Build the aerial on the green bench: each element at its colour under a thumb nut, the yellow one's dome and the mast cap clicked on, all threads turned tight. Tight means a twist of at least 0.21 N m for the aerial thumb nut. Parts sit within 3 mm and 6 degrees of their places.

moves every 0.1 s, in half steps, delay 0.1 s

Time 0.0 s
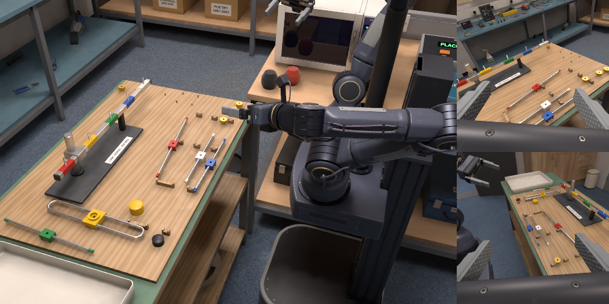C538 R546647618443537427421497561110e639621610 L510663505436531570577527558110e626644457

hold
R500494500 L500494500
R500482500e500484500 L500484500e500484500
R500468500e500466500 L500468500e500466500
R499454498e500454500 L499454498e500454500
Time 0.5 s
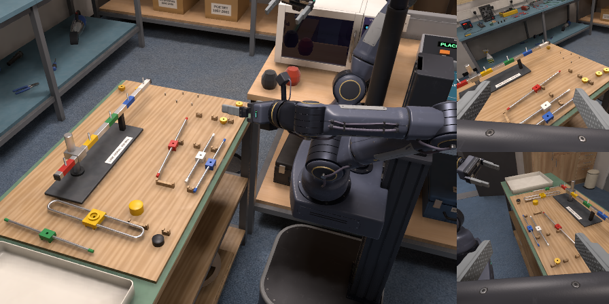C538 R546644618443537427421497561110e639621610 L510660505436531570577527558110e626643457

R499446498e500456500 L499444498e499454503
R500446500e500456500 L500446500e499454503
R500454500e500458500 L501454502e500456500
R500458500e500456500 L500460500e499458498
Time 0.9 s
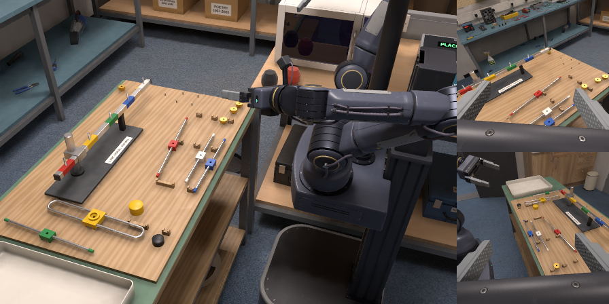C538 R547634618443537427421497561110e639611610 L510650505436531570577527558110e626633458

R500458500e500456500 L499460498e499458498
R500458500e500456500 L500458500e500456500
R500458500e500456500 L500456500e500456500
R499464498e500456500 L500464500e499458498
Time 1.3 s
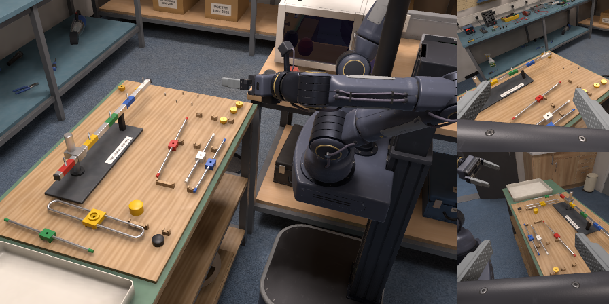C538 R547625618443537427420497561110e639602610 L510641505436531570577527558110e626624458

R499476498e500464500 L500476500e499466496
hold
hold
hold
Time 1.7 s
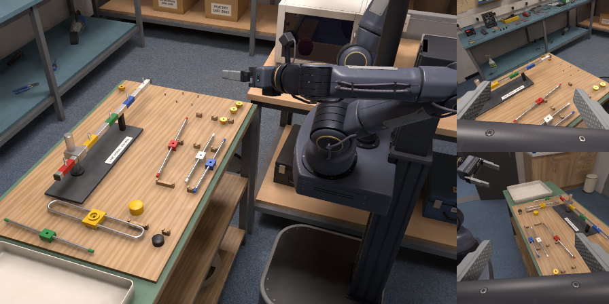C538 R546621618443537427421497561110e639595610 L510637505436531570577527558110e626618457

hold
hold
B500501502
B499505511
B498510524
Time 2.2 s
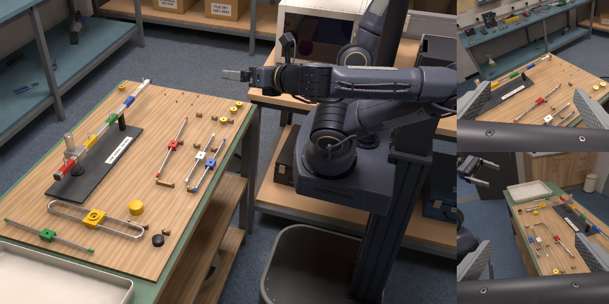C538 R546621618443537427420497560110e639596610 L510637505436531570577527558110e626618457

B497516538
L498500494 B496521549
B495526559
B493530568
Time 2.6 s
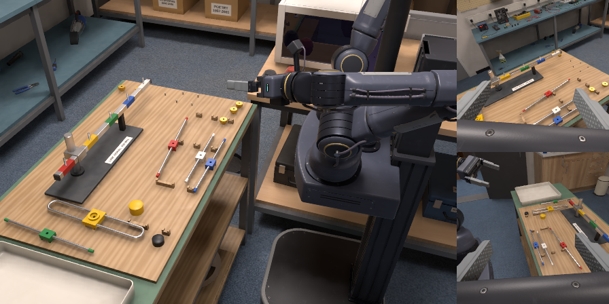C538 R538621606450537422415497552110e631596608 L513637490429531564571527566110e633618454

B492532575
R501498497 B492533578
B492533580
B492534580
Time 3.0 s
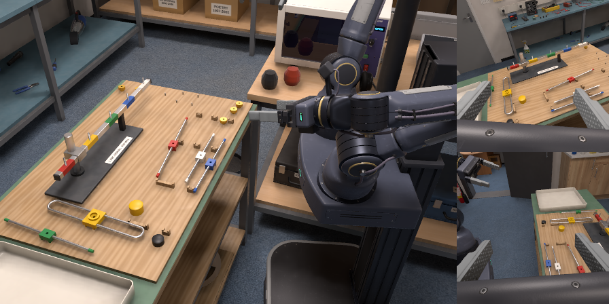C538 R524621578467537413406497534110e615596599 L524637459418531548556527579110e648618449

B493532576
B494530569
B494527562
B495522550
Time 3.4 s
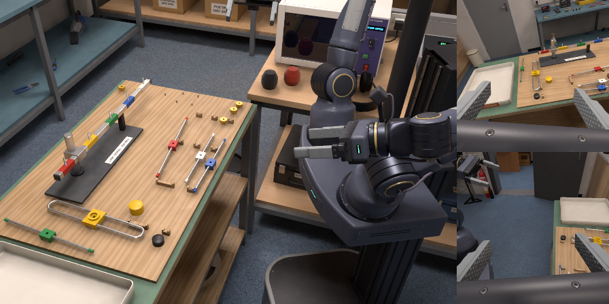C538 R515621542489537408401497510110e597595583 L544637427409531527535527590110e668618447

B497516540
B498511528
B499505513
hold
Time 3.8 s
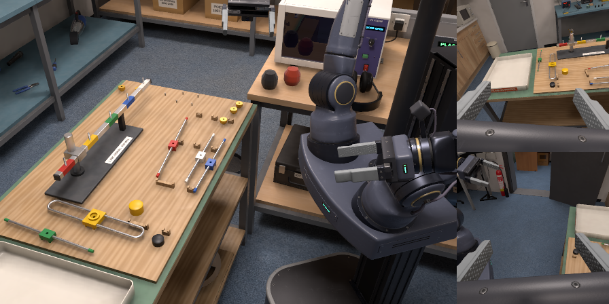C538 R515621528498537407400497500110e593595578 L554637415406531517526527593110e675618448

hold
hold
hold
hold
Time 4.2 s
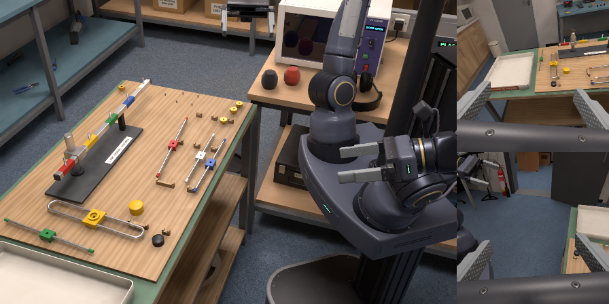C538 R514621527499537407400497500110e593596578 L554637415406531517526527593110e675618448

R497512499
R493528500502502499500
R486552500504506499500
R481576500507508500460
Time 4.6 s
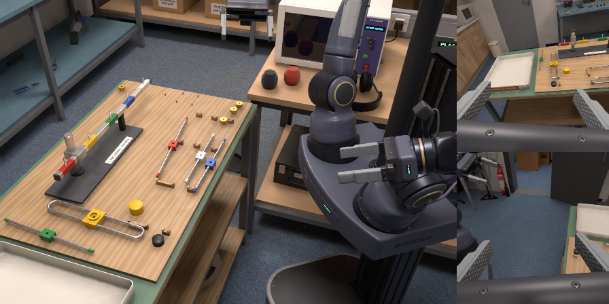C538 R513626527497538408400497502110e592595577 L555637415406531517526527593110e675618448

R477596501509508499460
R471608500509510499460
R471612500509510499500
R471616500511512498460
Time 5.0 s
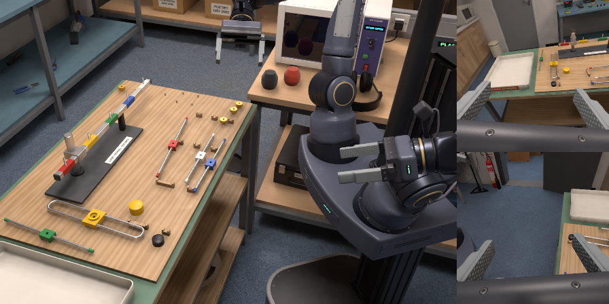C538 R508648527492543410400497508089e584593574 L555637415406531517526527593110e675618448

R472612501509510496460
R472612501508510497472
R471612502509510499500
R471612502511512498500
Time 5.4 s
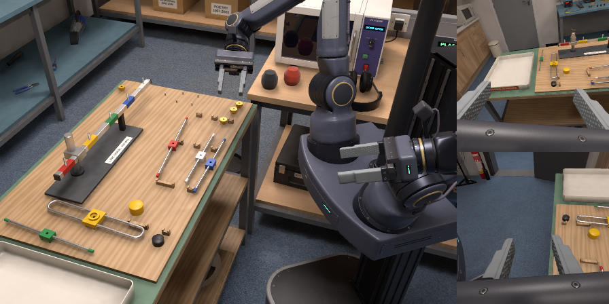C538 R502668528487548413401498514046e573591570 L554637415406531517526527593110e675618448

R472612501511512498500
R474610500509510496500
R472612501508510497500
R472612501508510497500
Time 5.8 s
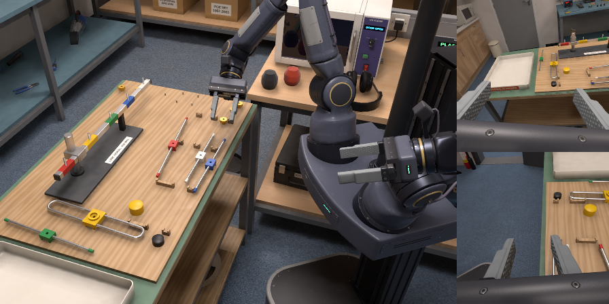C538 R497691528482554418402499521046e551594563 L555637415406531517526527593110e675618448

R473612503511512498500e395554478
R473610503511512498500
R475600502508510497500
R479588501506508498500
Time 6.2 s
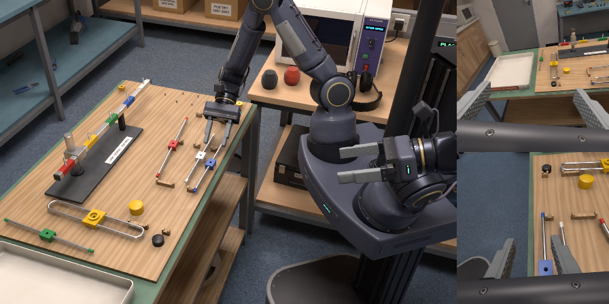C538 R490717528477559423404500529046e525608559 L554637415406531517526527593110e675618448

R487562502506506498500
R491538501
R496518501
hold
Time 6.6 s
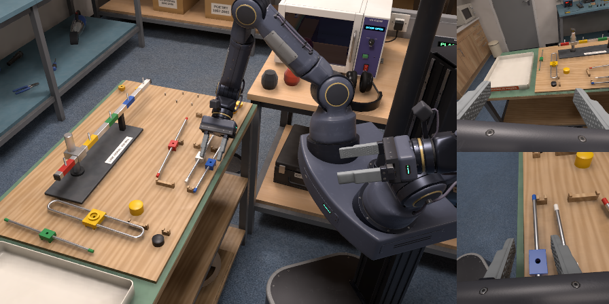C538 R488727529475561425405500531046e517615559 L554637415406531517526527593110e675618448

R502498499500502500500
hold
hold
hold
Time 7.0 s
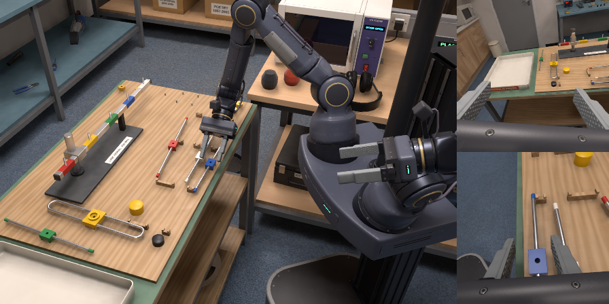C538 R488727528475562425405500532046e518615559 L554637415406531517526527593110e675618448

hold
hold
R502496499
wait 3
R496514498
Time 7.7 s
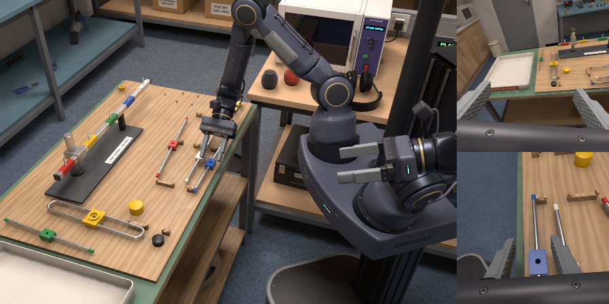C538 R488726528475562425405500532046e518615559 L554637415406531517526527593110e675618448

R492528495
R492536495
R496532498500502500460
R500520500500502500460
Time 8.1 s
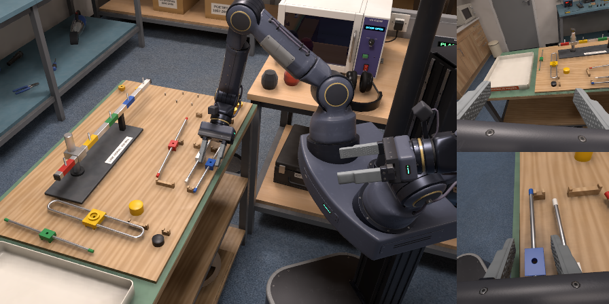C538 R487733527475561425405500533046e513621559 L554637415406531517526527593110e675618448

R502506499501500502460
hold
R503498501500500500500
R501500502500500500469
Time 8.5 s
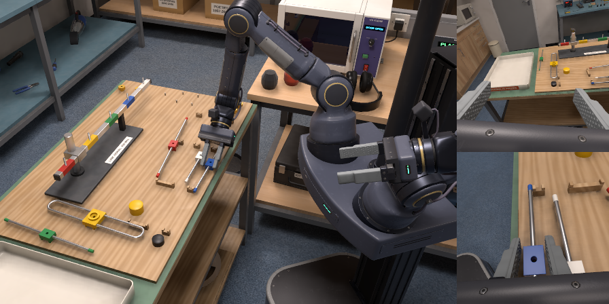C538 R487734527474562426405500533025e513621559 L554637415406531517526527593110e675618448

hold
hold
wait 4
R500476500500502500500
R497452502e532458491
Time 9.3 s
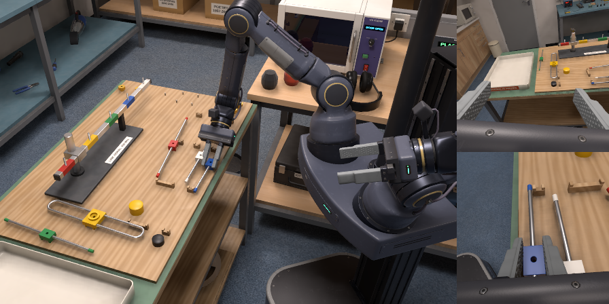C538 R487734528474562426405500533025e513621559 L554637415406531517526527593110e675618448

R491428508500506500500e548440490
R482418516500512500500
R467414526500522500500
R455422537500528500500
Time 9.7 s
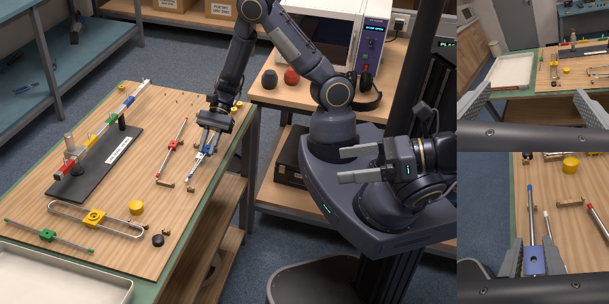C538 R484719530469562428408500539025e522611558 L554637415406531517526527593110e675617448

R446442545498534501500
R442460550498536501500
R442474550500538500500
R438478552500540500500
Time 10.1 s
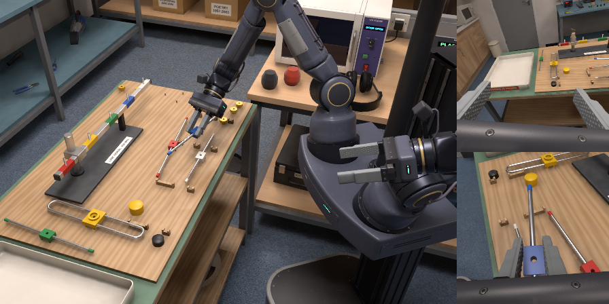C538 R473708539453561437420500560025e532603559 L554637415406531517526527593110e675618448

R440482551500538500500
R443484551501538502500
R444486553501538502500
R444486553500538500500
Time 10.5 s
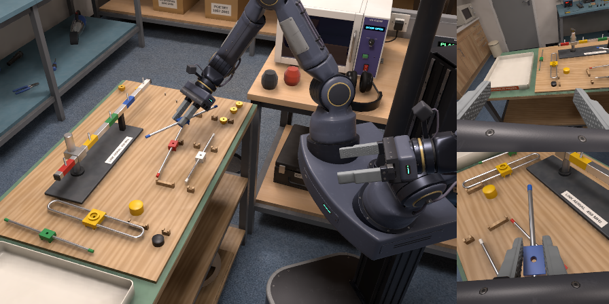C538 R460704550438561452439500579025e533602559 L554637415406531517526527593110e675618448

R442488554500538500500e490504488
R441490553501540502500
R444492550501538502500
R444490553500538500500
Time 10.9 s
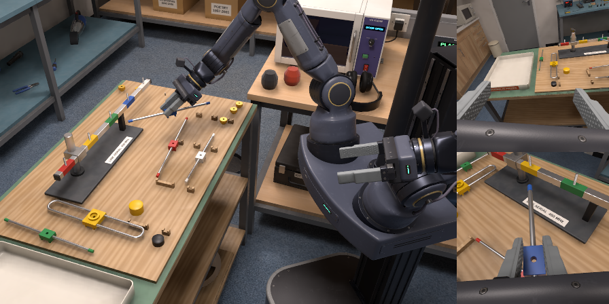C538 R447702562426561473466500594025e531603557 L554637415406531517526527593110e675618448

R448492553500538500500
R447492554501538502500
R448492553501538502500
R447490554500538500500
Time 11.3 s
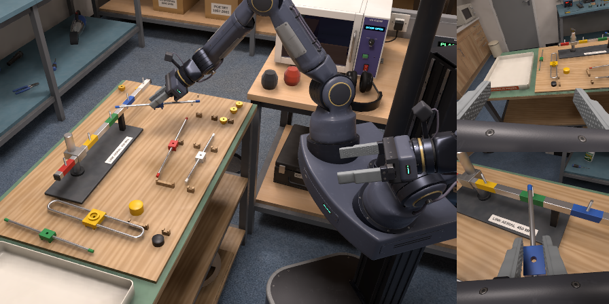C538 R435701573421561494492500600025e527605555 L554637415406531517526527593110e675618448

R448490553500538500500
R448492553501536502500
R452492550501536502500
R457492547501534502500
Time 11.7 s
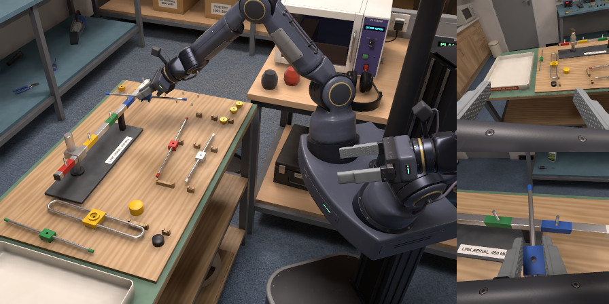C538 R426700583422561512515500599025e523608552 L554637415406531517526527593110e675618448

R466492536500526500500
R478494524500518500500
R490496514
hold
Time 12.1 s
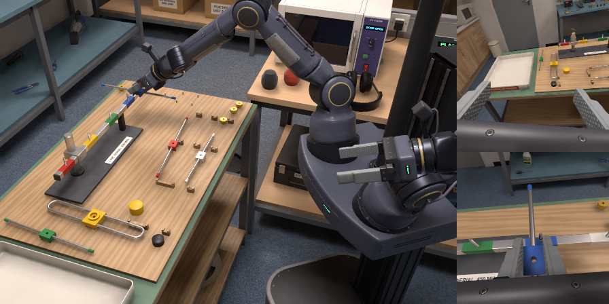C538 R419699590425561525532500595025e518613550 L554637415406531517526527593110e675618448

R503496501
hold
R501498502
R488498508
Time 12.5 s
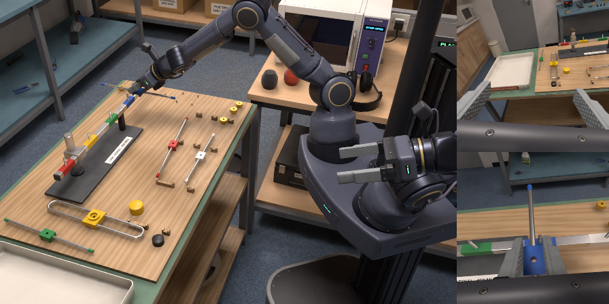C538 R419699590425561525532500595025e518613550 L554637415406531517526527593110e675618448

R477500515502500499500
R468500521
R468502521499500498500
R474502519
